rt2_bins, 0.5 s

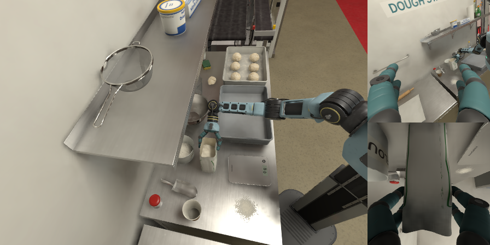R 383 -549 155, 63 60 -50, -69 72 0, 79, tips 19 -49 131, 19 46 131, -19 47 131, -19 -48 131. L 357 355 674, 37 -92 -12, -88 -30 -36, 112, tips 19 66 131, 19 -66 131, -19 -66 131, -19 66 131. Camera 668 -130 1050, -23 -57 -79, -83 54 -14

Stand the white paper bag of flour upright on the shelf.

0 128 128 134 128 128 128 129 128 149 126 128 99 123 128 97 123 128 155 124 128 128 128 128 128 128 0 128 128 128 128 128 128 128 128 128 128 128 128
